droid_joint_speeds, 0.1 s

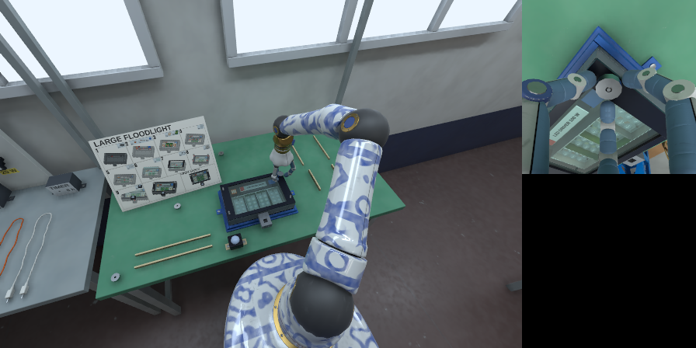R joints 42 57 44 89 -47 54 -174, 564 -123 881, -1 -1 -100, -98 -21 1, 34, tips 0 -24 146, 21 12 146, -24 12 147. Torso joints 585. Base. Camera 13 130 1605, 61 -19 -77, -29 -96 0

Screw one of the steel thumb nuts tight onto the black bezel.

[0.44, 0.64, 1.00, 0.03, -1.01, 0.68, 0.15, 0.77, 0.000, -0.010, 0.009, 0.000, 0.000, 0.000, 0.000, 0.000, 0.000, 0.003, 0.000, 0.000, 0.00]
